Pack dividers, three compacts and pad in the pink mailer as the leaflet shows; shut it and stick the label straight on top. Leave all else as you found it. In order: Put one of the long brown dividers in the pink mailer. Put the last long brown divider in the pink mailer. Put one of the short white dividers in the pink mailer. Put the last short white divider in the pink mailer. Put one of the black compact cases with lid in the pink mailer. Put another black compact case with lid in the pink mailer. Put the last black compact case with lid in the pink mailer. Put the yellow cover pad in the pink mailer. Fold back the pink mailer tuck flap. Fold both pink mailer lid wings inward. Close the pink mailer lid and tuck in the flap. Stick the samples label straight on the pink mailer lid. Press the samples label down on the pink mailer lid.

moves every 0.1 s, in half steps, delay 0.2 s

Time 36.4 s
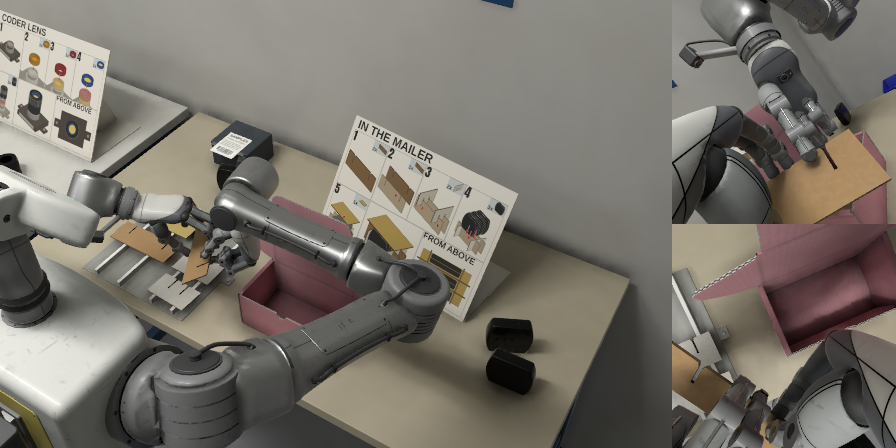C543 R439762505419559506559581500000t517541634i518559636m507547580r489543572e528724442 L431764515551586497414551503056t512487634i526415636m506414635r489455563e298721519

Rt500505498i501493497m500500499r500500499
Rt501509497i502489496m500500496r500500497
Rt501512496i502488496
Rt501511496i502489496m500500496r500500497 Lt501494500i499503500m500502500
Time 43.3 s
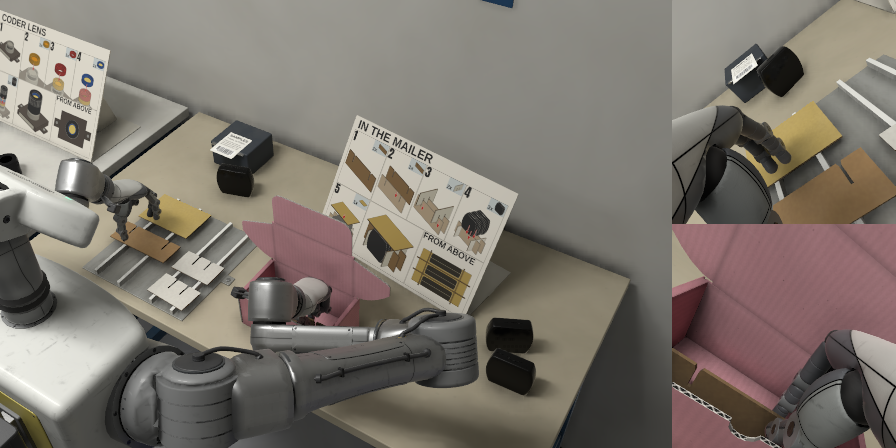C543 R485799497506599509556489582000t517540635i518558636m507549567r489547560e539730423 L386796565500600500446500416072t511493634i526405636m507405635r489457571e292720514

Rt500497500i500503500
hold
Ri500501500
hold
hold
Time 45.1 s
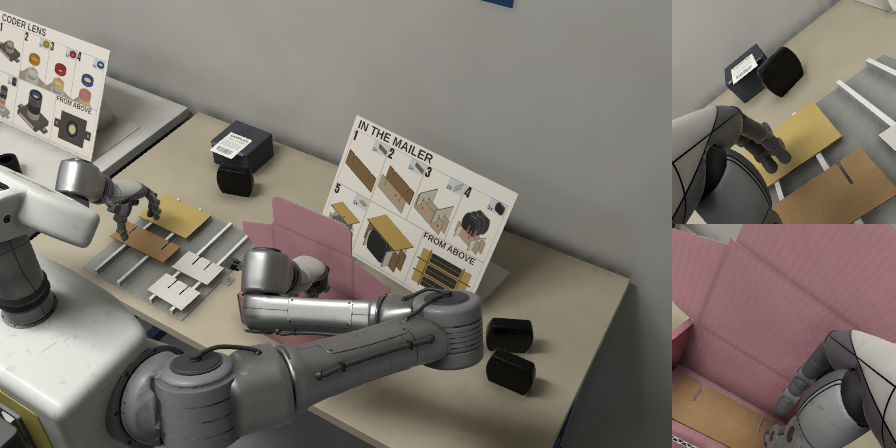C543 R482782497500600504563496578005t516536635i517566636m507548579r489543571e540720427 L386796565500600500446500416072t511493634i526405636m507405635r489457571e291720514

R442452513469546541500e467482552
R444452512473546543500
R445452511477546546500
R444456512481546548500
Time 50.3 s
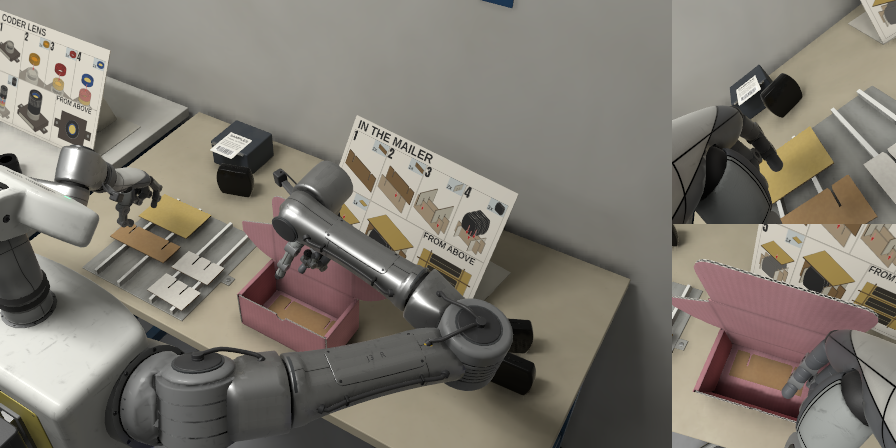C543 R481755489448582477552552568036t513515634i516587635m507547580r489543571e546715414 L393782557501600500446501416036t513485626i516413628m506453580r489457572e292714516

R587496454526442478500 L579480409
R587498454528442480500 L581482408e591558542
R587498454528442480500 L583484411
R589498453526442478500 L586486416
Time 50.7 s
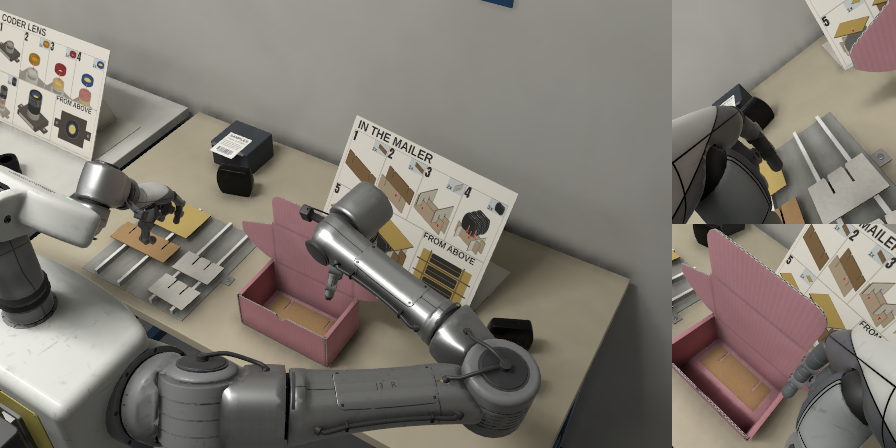C543 R501755481472593477524530592037t513514634i516587635m507547580r489543571e551712393 L410778539501600500446501416036t513485626i516413628m506453580r489457572e304725522

R586500459526442481500 L592490422
R584502472526440486500 L597494429498502501500e642548525
R579506494528440492500 L602502437e644538517
R575508521528440499500 L605506445e644534506
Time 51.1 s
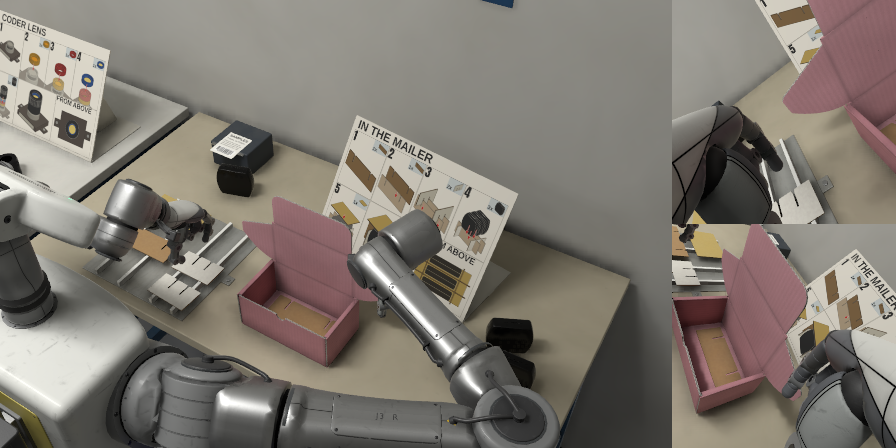C543 R520755473493599488486511598037t513514634i516587635m507547580r489543571e552706371 L428775522501600500446501416036t513485626i516413628m506453580r489457572e327738530

R566512543527442504500 L608508450e639530494
R556514554524446508500 L607510453500500500500e632522487
R541512552520454509500 L606508454e625516480
R528508539514464507500 L605508452e618512472
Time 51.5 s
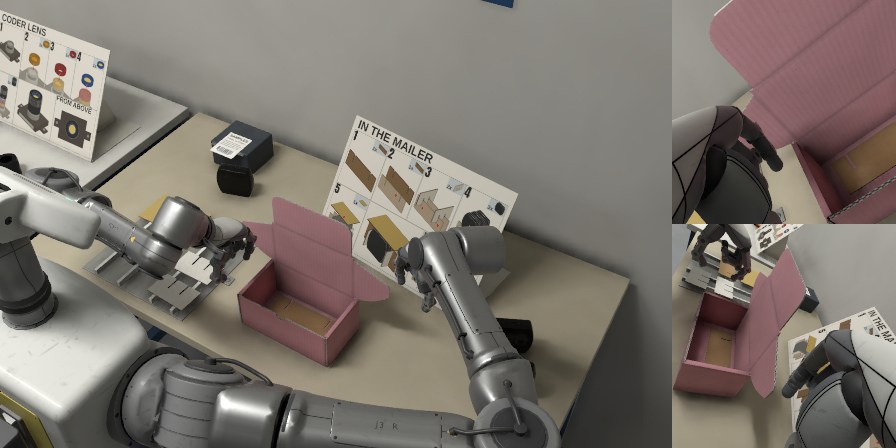C543 R535758479494600505446492584037t513514634i516587635m507547580r489543571e551707367 L451777511500600500446500416036t513485626i516413628m506453580r489457572e357745531

R514502522508478505500 L591506456e599506472
R504498510 L570504465e576502475
L543502478e544502484
L515500490
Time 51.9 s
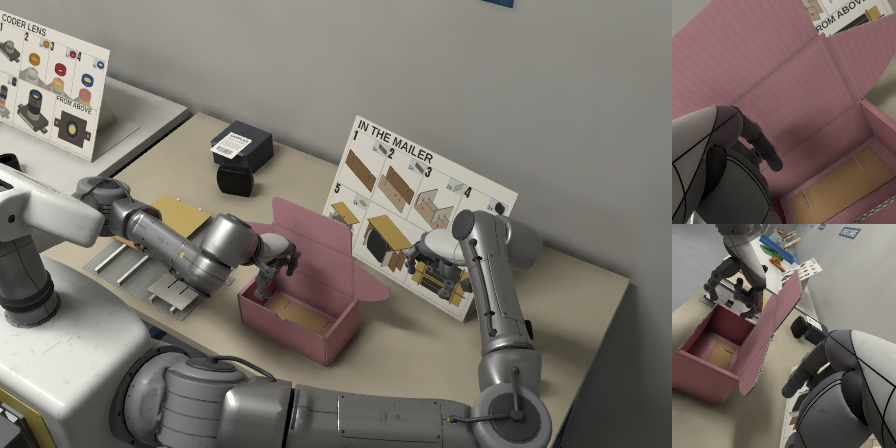C543 R541760486486598512430482569037t513514634i516587635m507547580r489543571e551716379 L472779501499600500446499416036t513485626i516413628m506453580r489457572e382747526

hold
hold
hold
hold
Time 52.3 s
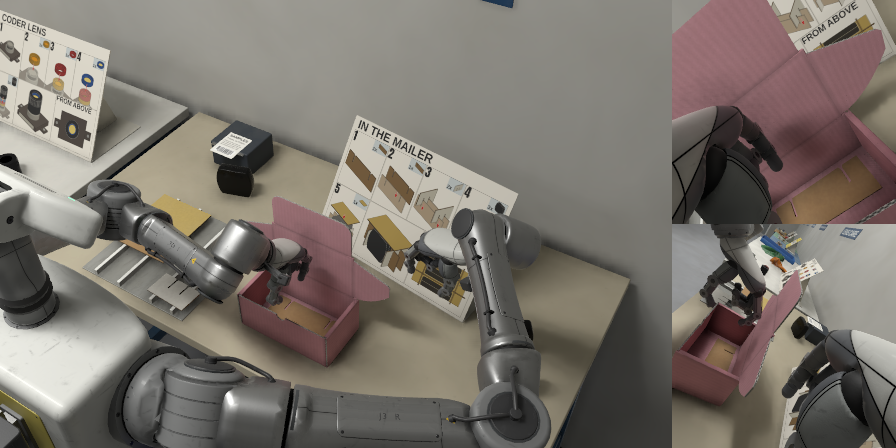C543 R541759486487598512430482569037t513514634i516587635m507547580r489543571e551716380 L476779500500600500446500416036t513485626i516413628m506453580r489457572e388748524

hold
R494498499 L494498502
hold
hold
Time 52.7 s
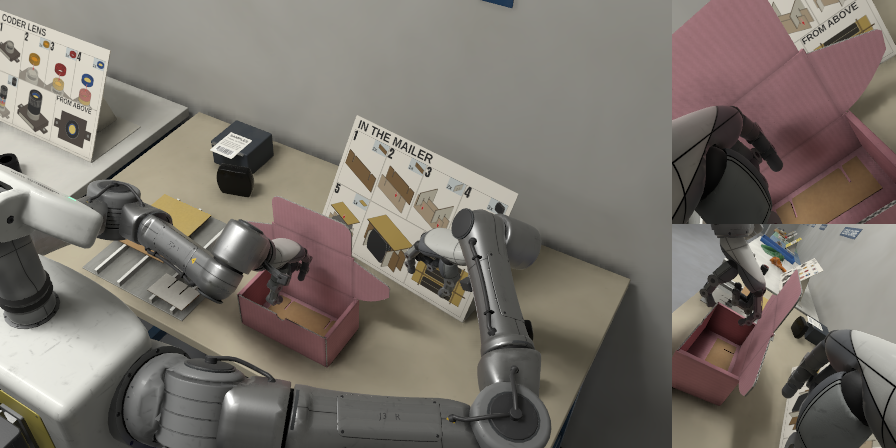C543 R541760486487598512430482569037t513514634i516587635m507547580r489543571e551716380 L476779500500600500446500416036t513485626i516413628m506453580r489457572e388748524

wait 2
Lt500501501i500498501
Lt498506505i499492505
Lt497515507i499483507
Lt496518506i500481505
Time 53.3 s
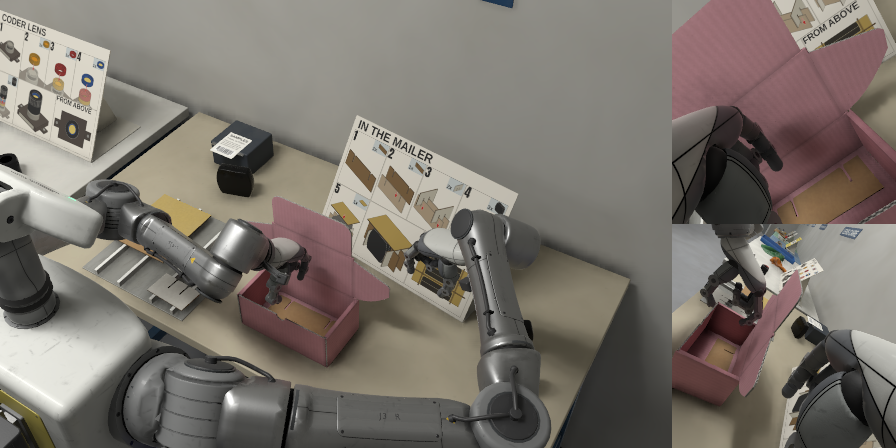C543 R541760486487598512430482569037t513514634i516587635m507547580r489543571e551716380 L476779500500600500446500416038t513486627i516411629m506453580r489457572e387748524

Lt497515502i501486501
Li501494499
Lt499505499
L497500499
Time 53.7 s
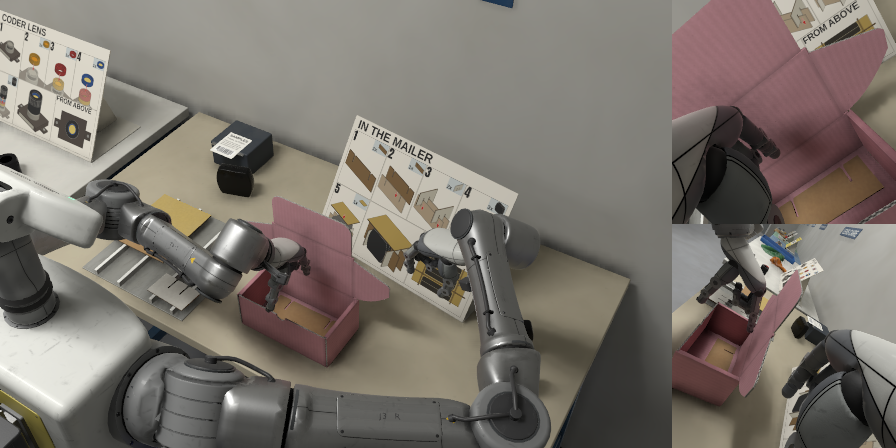C543 R541760486487598512430482569037t513514634i516587635m507547580r489543571e551716380 L476779500500600500446500416069t509507634i516389635m506453580r489457572e387748524

Lt500499500i500502501
Lt501495501i500507501
L497498499t501492501i500511501
Lt501491500i500509500
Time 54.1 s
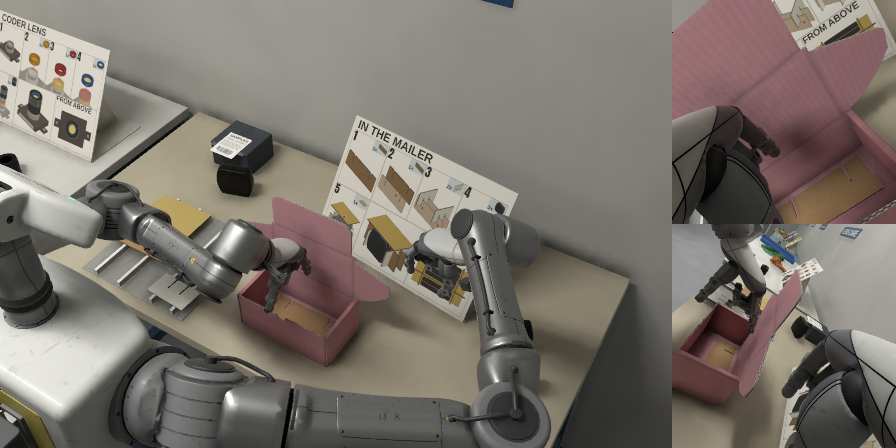C543 R541760486487598512430482569037t513514634i516587635m507547580r489543571e551716380 L476780500500600500446500416071t509508633i516389635m506453580r489457572e387748524

Lt502491500i500505499
Lt502491500i500505499
Lt502491500i500508500
Lt502490500i500510500
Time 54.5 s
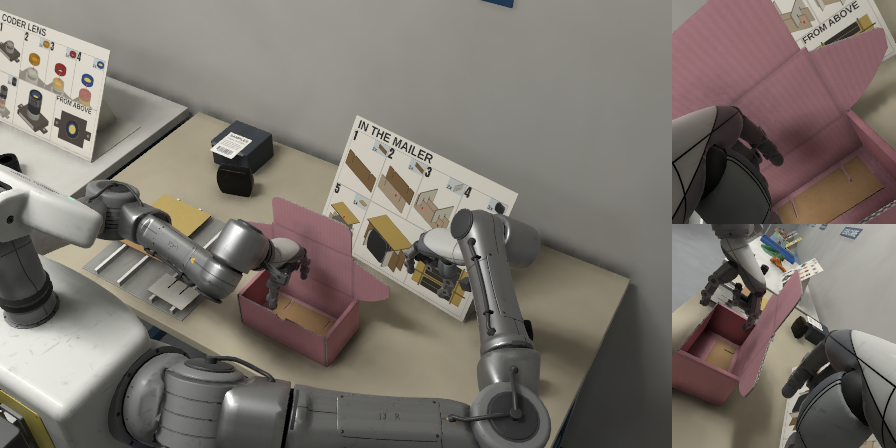C543 R541760486487598512430482569037t513514634i516587635m507547580r489543571e551716380 L476780500500600500446500416053t511497634i516402636m506453580r489457572e387748524

Lt502490500i500510500
Lt502490500i500510500
Lt501491500i500510500
Lt501492500i500511500
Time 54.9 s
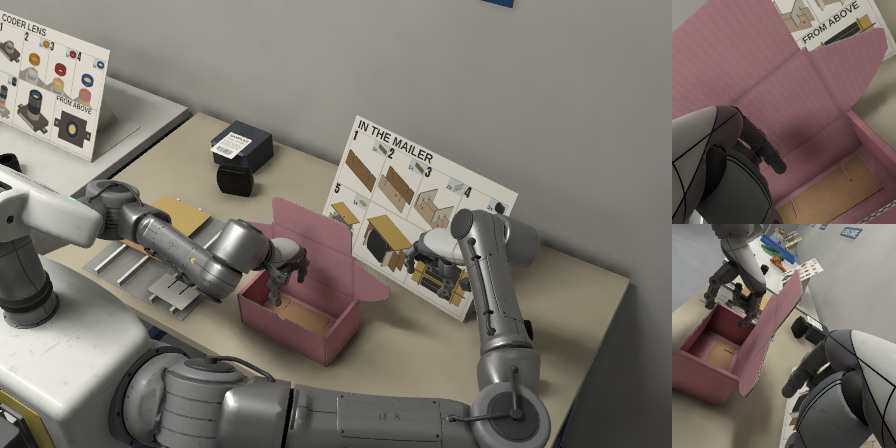C543 R541760486487598512430482569037t513514634i516587635m507547580r489543571e551716380 L476779500500600500446500416035t513484634i516414636m506453580r489457572e387748524

Lt501493500i500506500
Lt501492500i500506500
Lt500500499i500505499r500500499
Lt500496499i501510498m500500497r500500497
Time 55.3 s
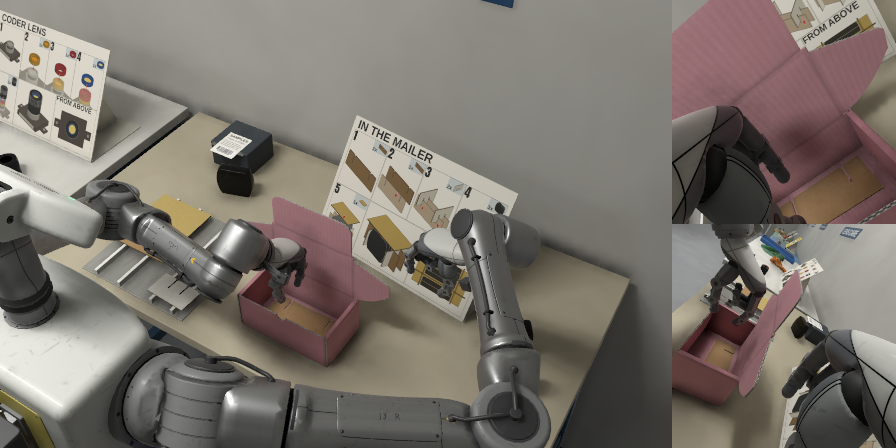C543 R541760486487598512430482569037t513514634i516587635m507547580r489543571e551716380 L476779500500600500446500416019t514474634i517425636m506453580r489457572e387748524

Lt500499500i499502500m500500501r499500500
Lt500498501m500500501r500500501
Lt500501500i500499500
Lt500495499i501505499m500500499r500500499
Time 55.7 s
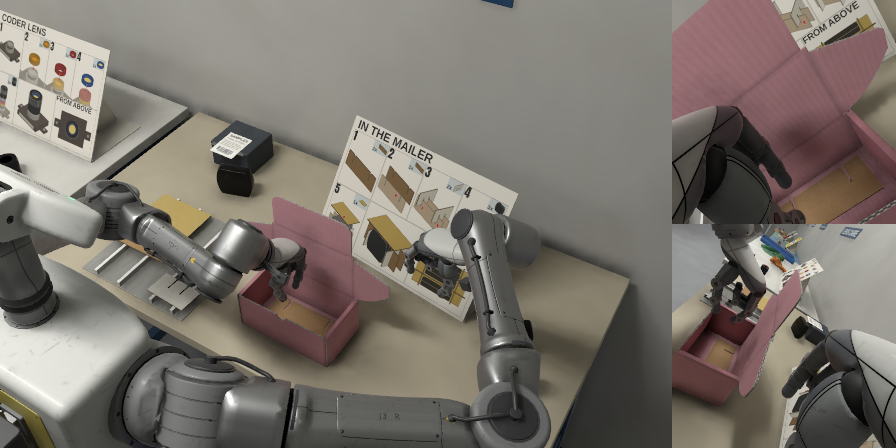C543 R541760486487598512430482569037t513514634i516587635m507547580r489543571e551716380 L476779500500600500446500416013t515471634i517431635m507453579r489457570e387748524

Lt500498500i500499500m500500501r500500501
Lm500500501r500500501
Lr500500501
hold
hold
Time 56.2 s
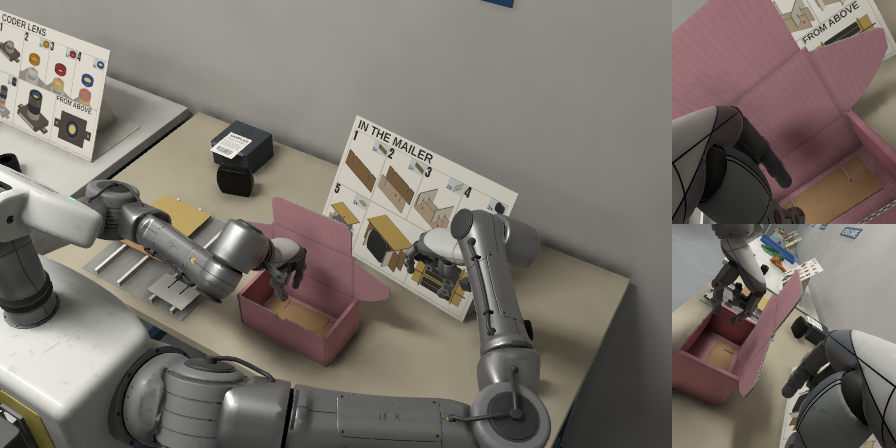C543 R541760486487598512430482569037t513514634i516587635m507547580r489543571e551716380 L476779500500600500446500416011t515469634i517430635m507453580r489457572e387748524

L505510511502500499500
L514526522503498498500
L516538528505496497500
L515544524
L508552516502498496500e493516493
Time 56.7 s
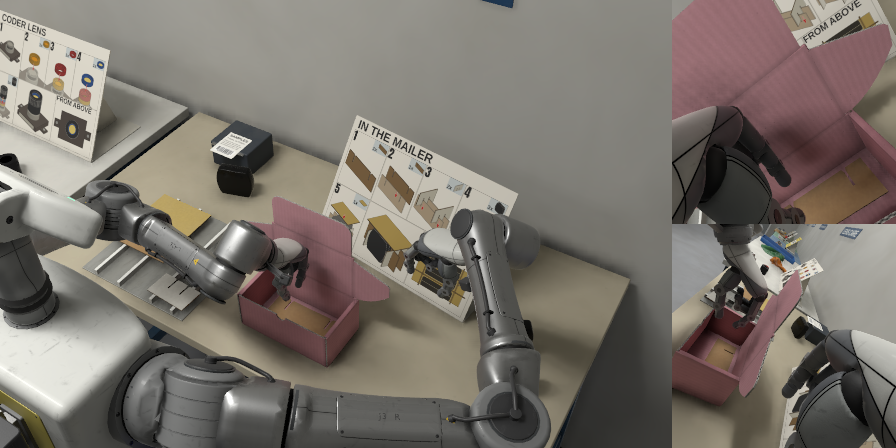C543 R540760486487598512430482569037t513514634i516587635m507547580r489543571e551716380 L477782502500600501446501416012t515469634i517429635m507453580r489457572e387748524

L503560508e490520492
L499560503
L498556501
L498546501
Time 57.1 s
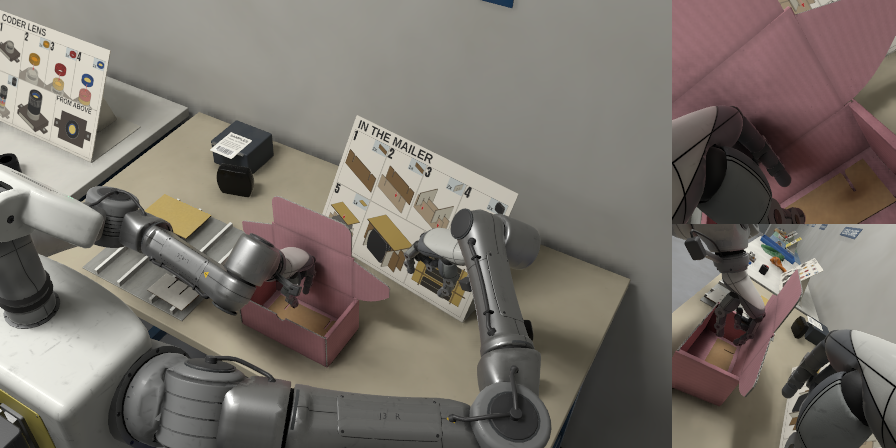C543 R541760486487598512430482569037t513514634i516587635m507547580r489543571e551716380 L480793506502600503448503415012t515469634i517429635m507453580r489457572e386752522

L498540501
L498534501
L498530501
L498518501e502500499
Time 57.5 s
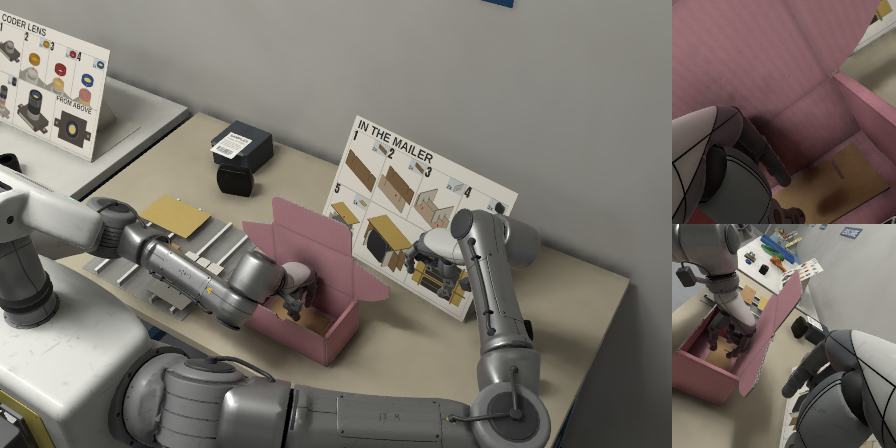C543 R541760486487598512430482569037t513514634i516587635m507547580r489543571e551716380 L480804507502600503448503415012t515469634i517429635m507453580r489457572e384757520

Le503496501
hold
hold
L497502499
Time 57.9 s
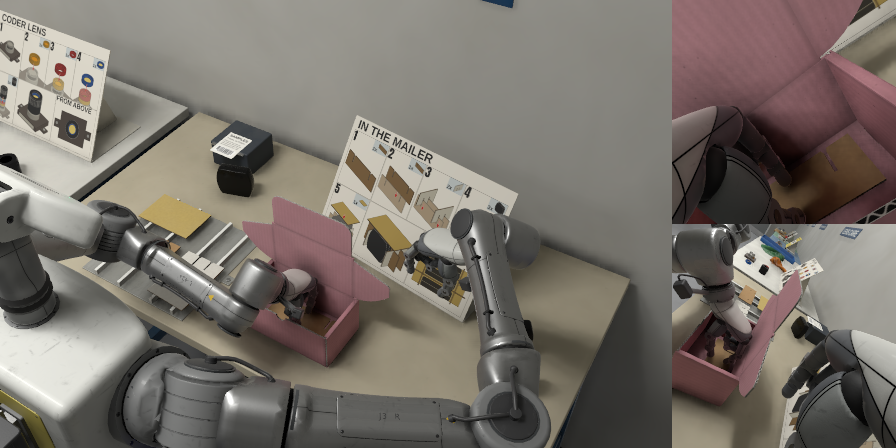C543 R541760486487598512430482569037t513514634i516587635m507547580r489543571e551716380 L481808507502600503448504415012t515469634i517429635m507453580r489457572e384757519

L497506499
L497510499
L497508499
L497508499
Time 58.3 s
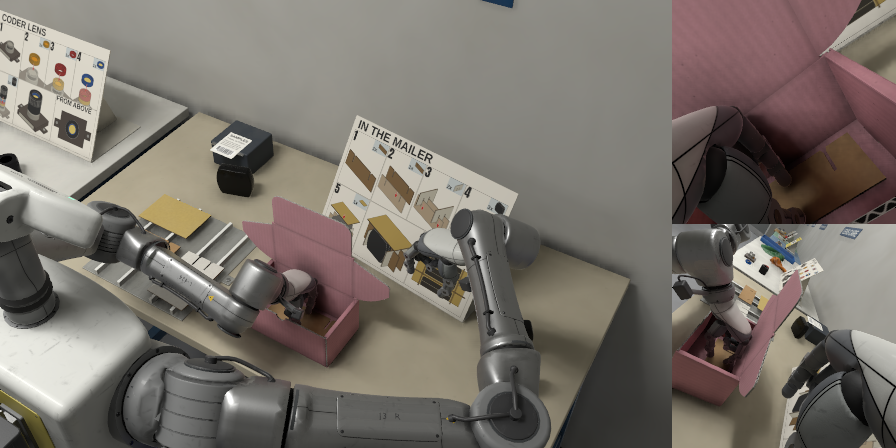C543 R541760486487598512430482569037t513514634i516587635m507547580r489543571e551716380 L481809507502600503448503415012t515469634i517429635m507453580r489457572e384758519

hold
Lt500501500
hold
L497508499t500501501
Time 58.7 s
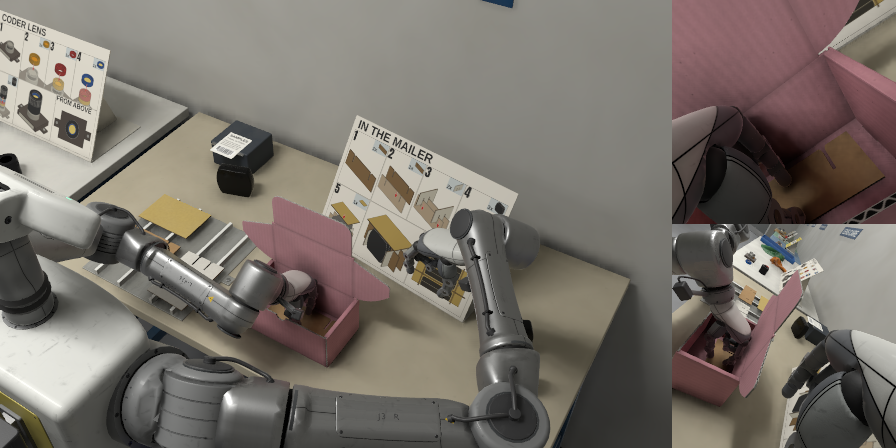C543 R540760486487598512430482569037t513514634i516587635m507547580r489543571e551716380 L481809507502600502447503415011t515469634i517429635m507453580r489457572e384758519

L495508496
L493508493
L493508493
L493508493t499504501
L492508491
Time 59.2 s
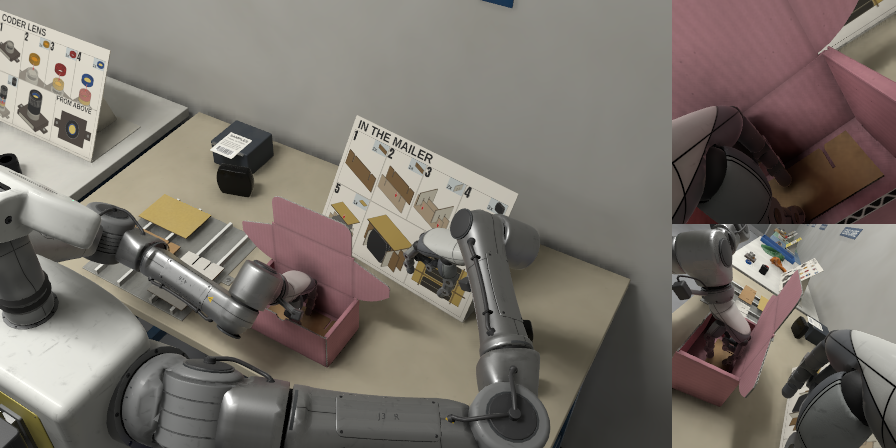C543 R540760486487598512430482569037t513514634i516587635m507547580r489543571e551716380 L480809506502600502448503415010t516467634i517429635m507453580r489457572e383758519

L492508488t499507501
L492506488t498509502
L491506489t498511502
Lt500504500
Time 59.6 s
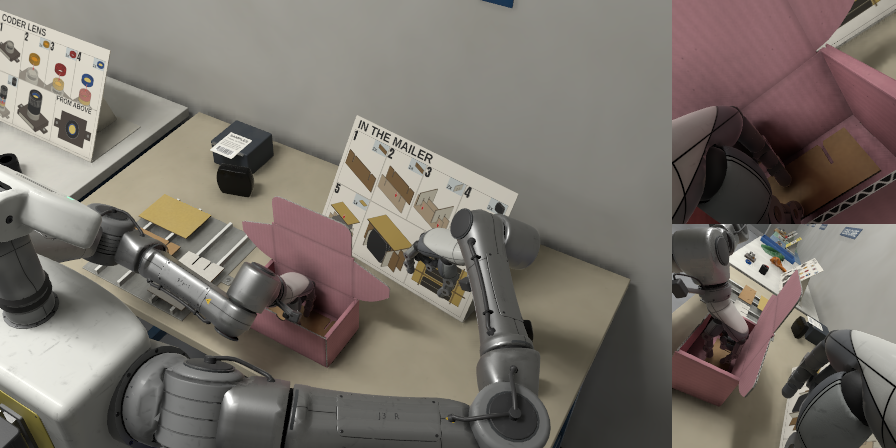C543 R540760486487598512430482569037t513514634i516587635m507547580r489543571e551716380 L480809505502600503448503415006t516464633i517429635m507453580r489457572e383759518

Lt501498500i500503500
Lt501497499
Li500504499
Lt500499500i500505499
L497500499499502503500
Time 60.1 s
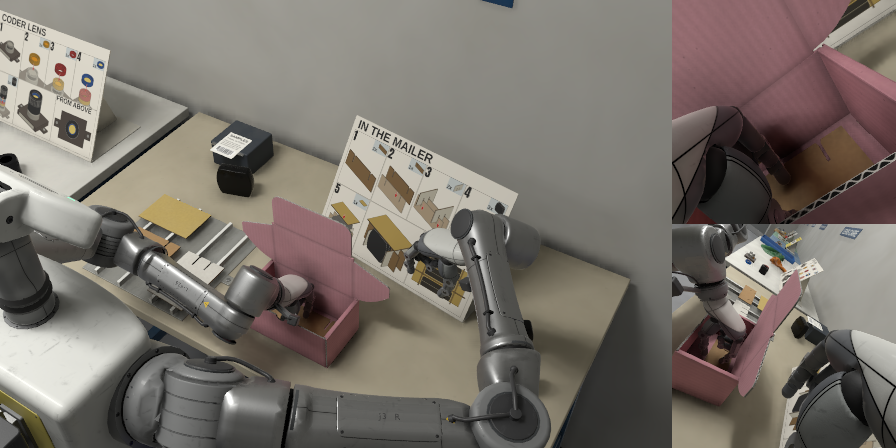C543 R541760486487598512430482569037t513514634i516587635m507547580r489543571e551716380 L479809504503600503448504415014t515470634i516427636m507453580r489457572e383760518

L497496499498504504500i500505499
L500492500497504502500
L501488502
L501490502498502501500i500498501
hold
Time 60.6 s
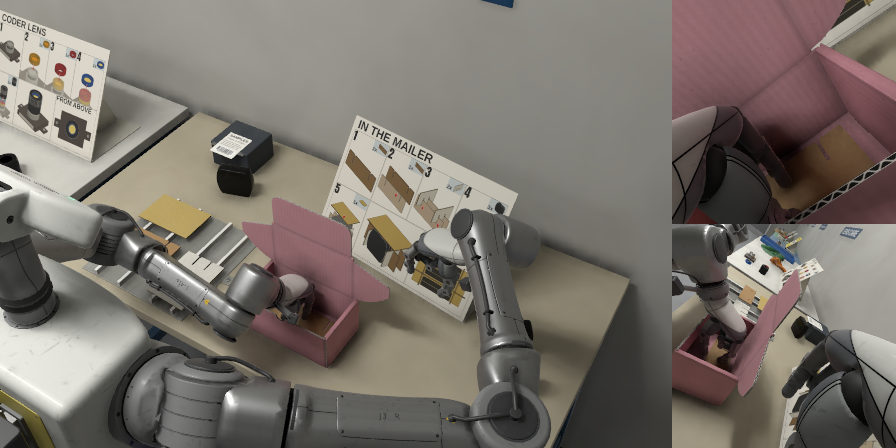C543 R541760487487598512430482569037t513514634i516587635m507547580r489543571e551716380 L479809504501600502446503416011t515470635i516432635m507453580r489457572e383759518

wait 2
Li500499500
Lt500503500i500496500
Lt499507500i500493500
Lt498510500i499490500
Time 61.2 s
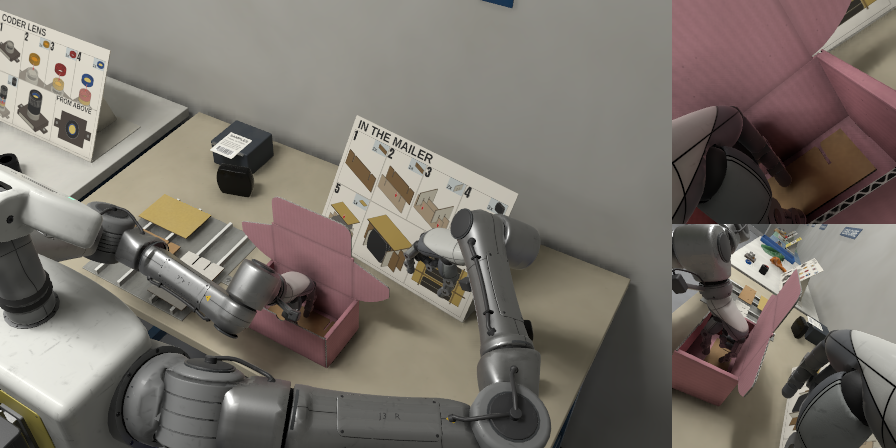C543 R541760486487598512430482569037t513514634i516587635m507547580r489543571e551716380 L480808504501600501445502416013t515470635i517429636m507453580r489457572e383758519

Lt498511499i499489499
Lt499511499i500489499
Li500492500
hold
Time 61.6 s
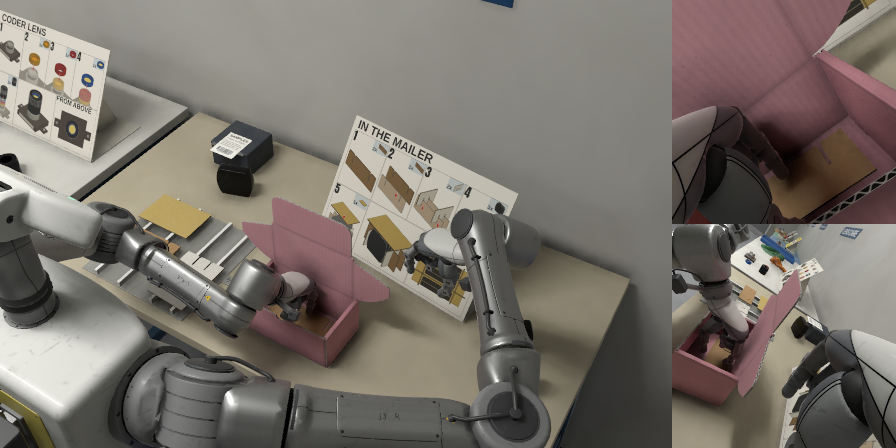C543 R541760486487598512430482569037t513514634i516587635m507547580r489543571e551716380 L480808504501600501445502416028t514480634i516419636m507453580r489457572e383758519

Lt500502500
hold
hold
hold
Lt500502500i500497500
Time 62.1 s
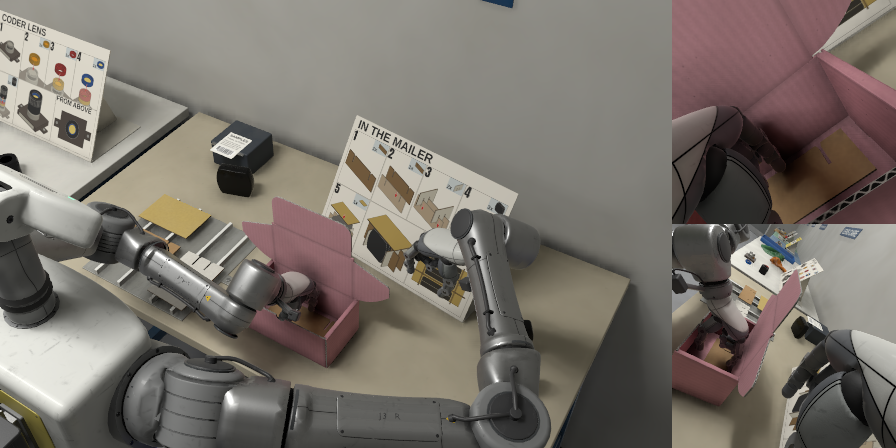C543 R541760486487598512430482569037t513514634i516587635m507547580r489543571e551716380 L480808504501600501445502416040t512488634i516410636m507453580r489457572e383758519

Lt499505500i500495500
Li500495500
Lt499504500i500495499
Lt499503500
hold
Li500497500
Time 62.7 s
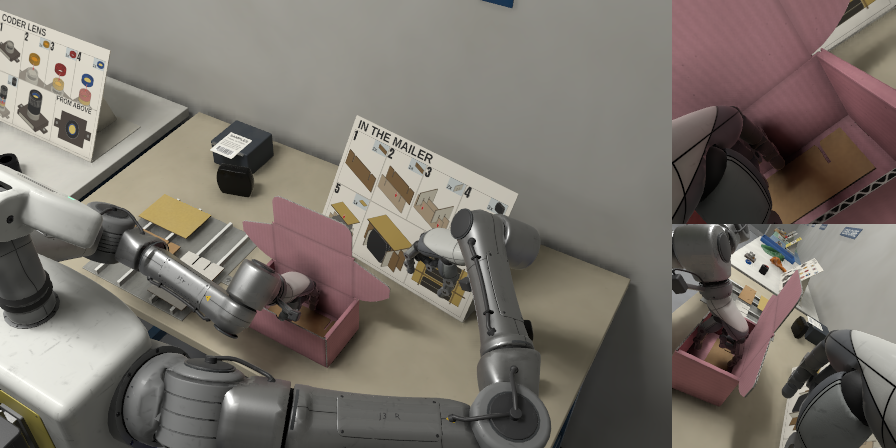C543 R541760486487598512430482569037t513514634i516587635m507547580r489543571e551716380 L480808504501600501445501416046t512492634i516406635m507453580r489457572e383758519

Lt499503500
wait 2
L497502499i501500500
L497506499t500496500i501506500m500500498r500500498
L497508499t500495500i500507500m500500496r500500497
L497508499t500494500i500506500r500500497
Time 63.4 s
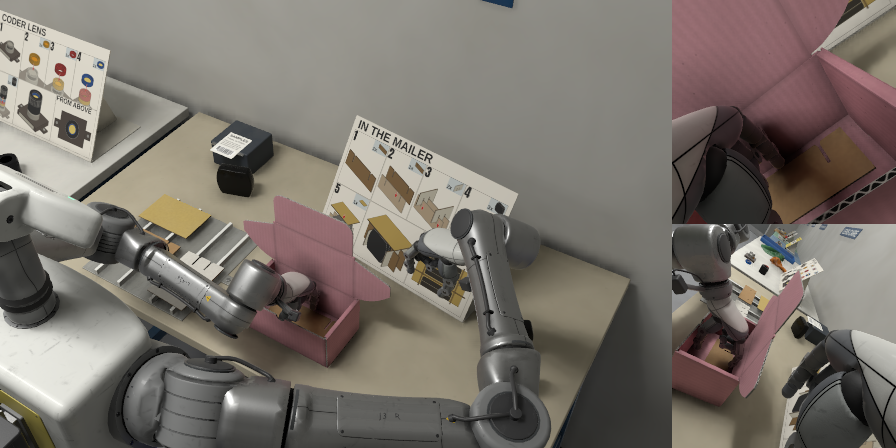C543 R541760486487598512430482569037t513514634i516587635m507547580r489543571e551716380 L480808505501600501445502416048t511493634i517405635m507453580r489457572e383758519

L497504499t500503500i500495500m500500502r500500502
hold
Li499493500r500500502
Li500494500
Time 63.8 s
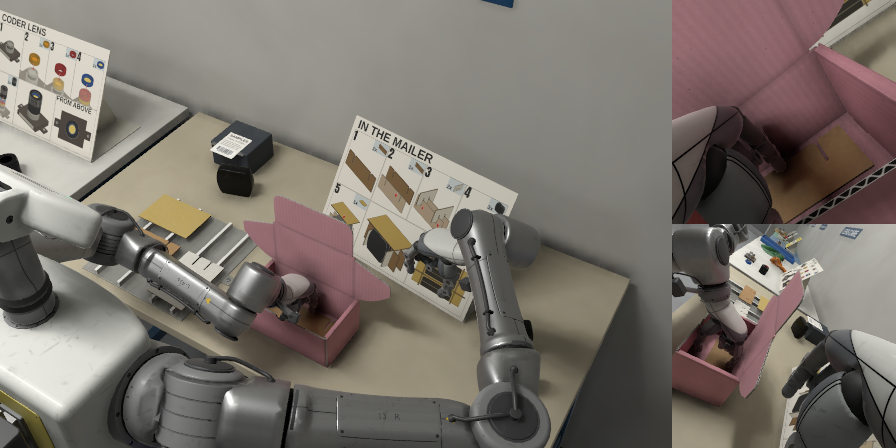C543 R540760486487598512430482569037t513514634i516587635m507547580r489543571e551716380 L480809504501600502445502416043t512490634i517409635m507453579r489457570e383759518

Lt500503499i500498500
Lt500499500i500504500
Lt500498500
Lt501497500i500504500
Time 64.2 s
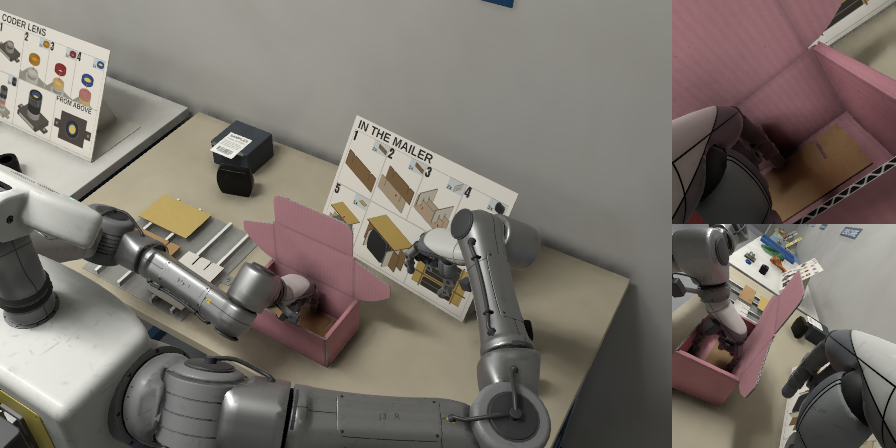C543 R541760486487598512430482569037t513514634i516587635m507547580r489543571e551716380 L480810505501600502445502416047t512492634i516405636m507453580r489457571e383759518

Li500505500
Lt500497500
Lt500501500i500501500
Lt500492500i501508500m500500499r500500499
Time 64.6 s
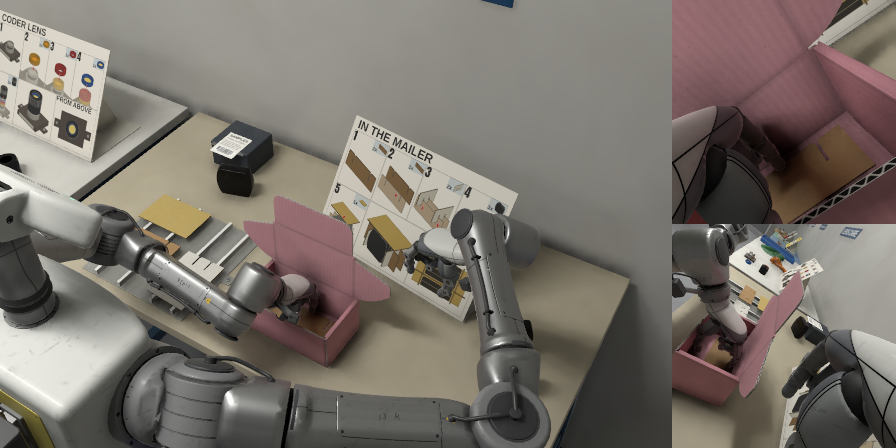C543 R541760486487598512430482569037t513514634i516587635m507547580r489543571e551716380 L480810505501600501445502416043t512490634i516409635m507453580r489457571e383759518

Lt501484499i502516499m500500496r500500497
Lt501478497i502522497r500500497
Lt499505500i499494500m500500502r500500501
Lt498510500i498489500
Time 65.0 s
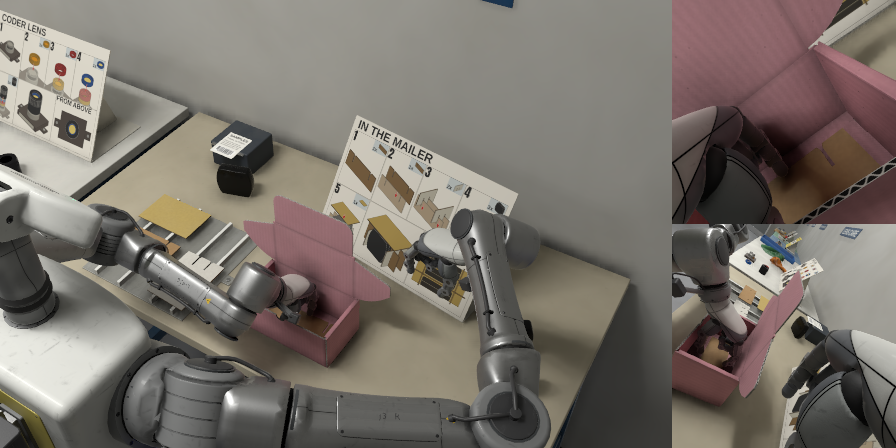C543 R541760486487598512430482569037t513514634i516587635m507547580r489543571e551716380 L480810505501600501445502416027t514479634i517420635m507453578r489457569e383759518

Lt498512500i498487500
Lt499507500i500495500r500500501
Lt500502500i501501500
hold
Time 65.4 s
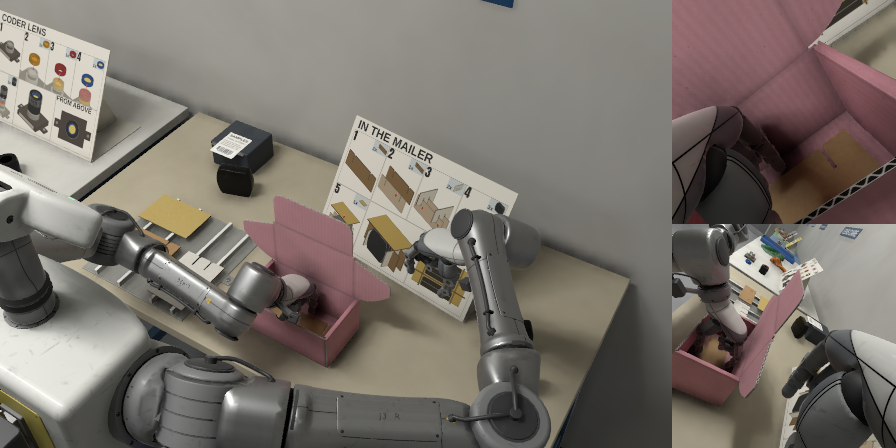C543 R541760486487598512430482569037t513514634i516587635m507547580r489543571e551716380 L480810505501600501445501416041t512488634i515409635m507453580r489457571e383759518

hold
L497502499t500499500i500501500
L497504499
Lt500498500
L497504499500500500500
Lt501497501
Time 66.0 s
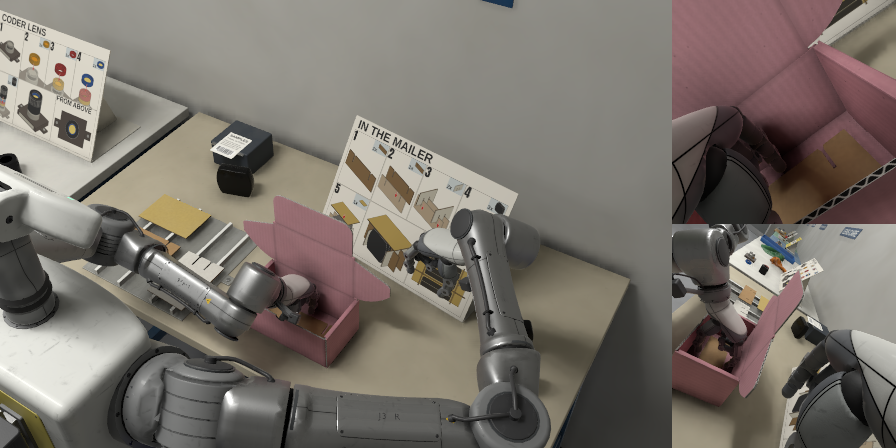C543 R540760486487598512430482569037t513514634i516587635m507547580r489543571e551716380 L479810504501600501445501416041t512489634i516411635m507453580r489457571e383759518

hold
hold
Lt501497500
hold
Lt501496500
hold
hold
hold
Lt501495500
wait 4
Lt501494499
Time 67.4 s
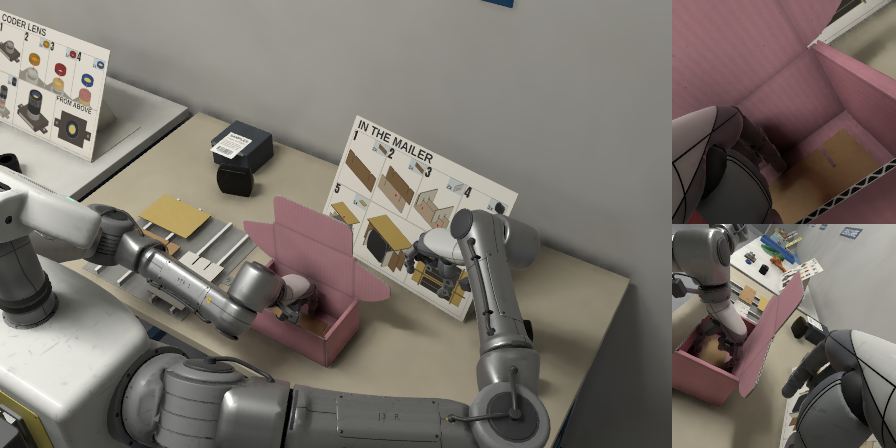C543 R540760486487598512430482569037t513514634i516587635m507547580r489543571e551716380 L479810504500600501445501417038t513487634i516411635m507453580r489457571e383759518

hold
hold
Lt501496500
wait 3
Li499500501
hold
hold
Li500499500
Lt500499500i500498500
hold
